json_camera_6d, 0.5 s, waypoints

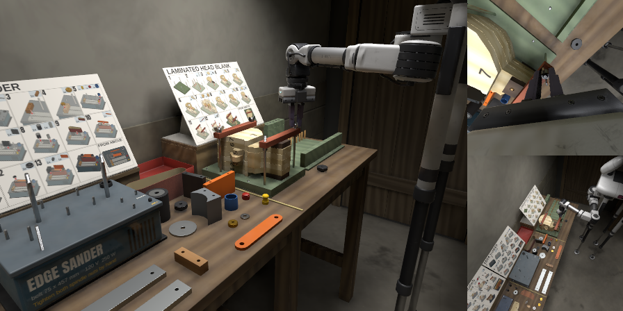R 210 -111 1082, 2 94 34, 98 -8 18, 16. Base. Camera 1248, -2 -94 -33
{"arm": {"position": [0.210, -0.111, 1.082], "rotation": [-0.198, -0.329, 0.923, 0.980, -0.081, 0.182], "gripper": 0.016}, "base": [0.000, 0.000, 0.000]}

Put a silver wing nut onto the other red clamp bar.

{"arm": {"position": [0.209, -0.110, 1.082], "rotation": [0.464, -0.303, 0.832, 0.886, 0.145, -0.441], "gripper": 0.040}, "base": [0.000, 0.000, 0.000]}
